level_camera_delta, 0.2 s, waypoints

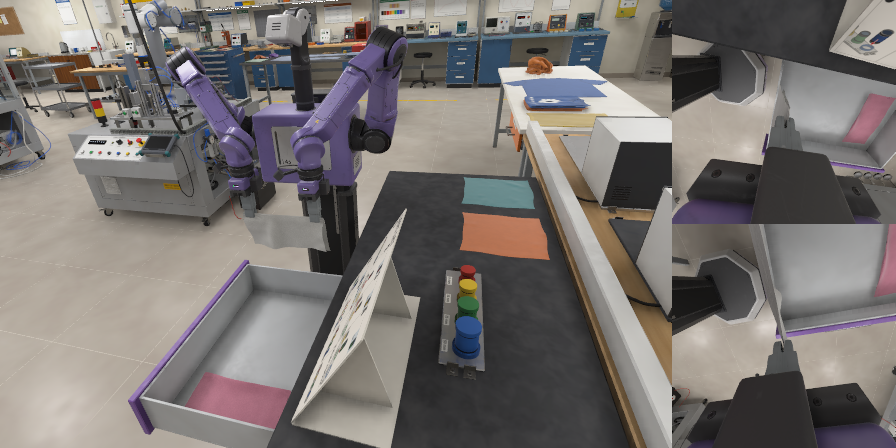R -291 529 1024, 0 100 0, -26 0 -96, 2. L -96 530 971, 0 100 -1, -26 -1 -96, 2. Base. Camera 1502, -4 50 87, 100 7 0

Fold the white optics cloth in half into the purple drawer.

R499501498500500500498 L500501498501499500498 B551500500
